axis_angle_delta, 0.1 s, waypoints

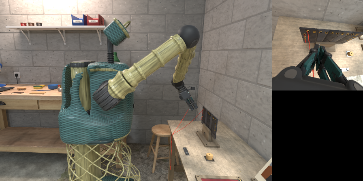R 644 144 923, 55 -17 -82, -27 -96 1, 3. Base. Camera 271 -1118 1326, -5 98 -22, 100 5 0

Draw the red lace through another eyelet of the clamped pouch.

position: 2.5 0.2 -0.4; rotation: 0.07 0.01 1.00 15.8; gripper: 0.0
base: -0.1 0.0 0.0
